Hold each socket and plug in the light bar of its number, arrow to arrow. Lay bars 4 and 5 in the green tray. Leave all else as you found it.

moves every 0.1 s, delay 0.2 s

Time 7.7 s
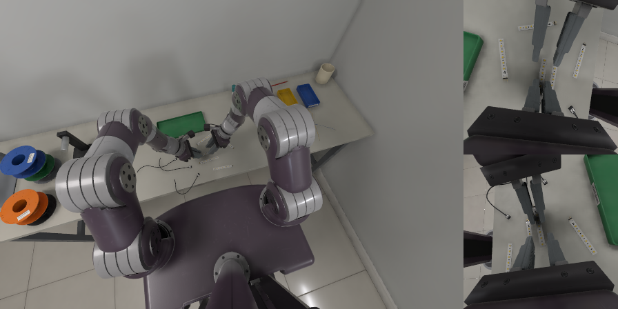C564 R473702354445581479467502594028e515593337 L460705350551584517535498406011e435592313

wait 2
L500499499
R499503498
R497509494
R494512493
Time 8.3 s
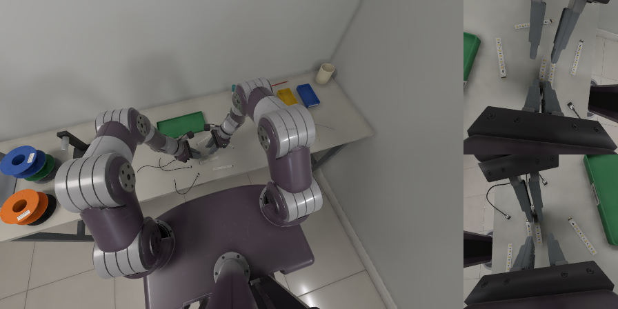C564 R473702354445581479467502594028e515593337 L460705349551584516533498406011e434592313

R493511494
R495507496500500500500
hold
R500500499
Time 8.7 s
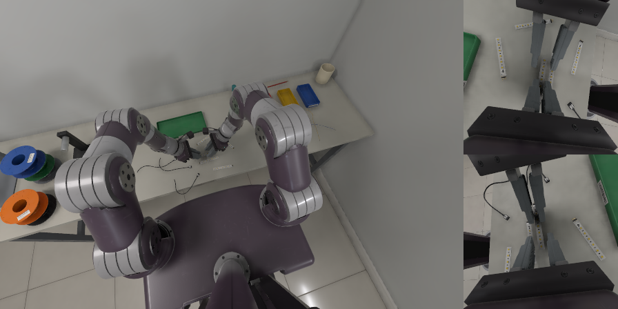C564 R471707352445581479467502594028e513597337 L460705349551584516533498406011e434592313

R500499500500500500472
hold
R500499499
hold
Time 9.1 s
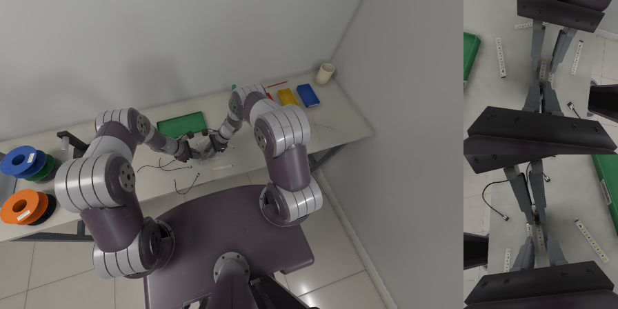C564 R470708352445581479467502594026e512598337 L460705349551584516533498406011e434592313

hold
hold
L500499499500500500517
hold
hold
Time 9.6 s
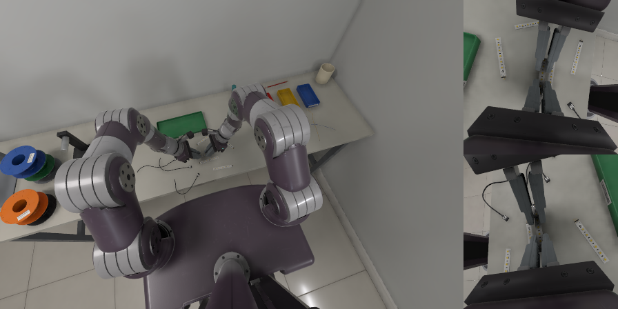C564 R470708352445581479467502594011e512598337 L460705349551584516533498406011e434592313

hold
R505498501 L498496498500501501500
R512496504501502500500 L493490495
R519494507501503499500 L488487490500504501500
